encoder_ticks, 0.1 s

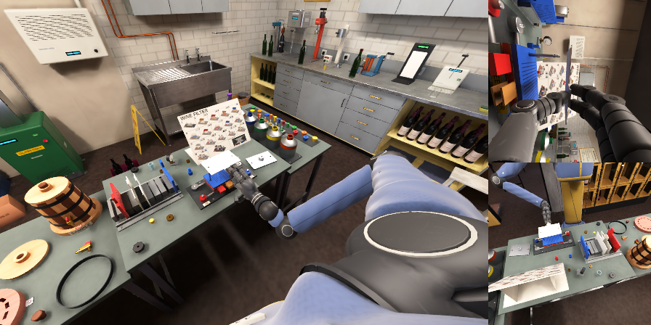R joints 45 62 -106 125 76 -21 36, 689 -292 167, 98 15 8, -8 -3 100, 0, tips 0 -11 175, 15 9 177, -15 9 178. Torso joints 794. Base. Camera 127 -49 776, 65 -36 -67, -49 -87 0
2556,2754,837,3468,2910,1812,2455,0,0,-11,175,15,9,177,-15,9,178,794,0,0,2048

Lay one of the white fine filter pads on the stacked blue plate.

2542,2749,847,3457,2910,1820,2454,0,0,17,159,15,-13,166,-15,-14,166,795,0,0,2048
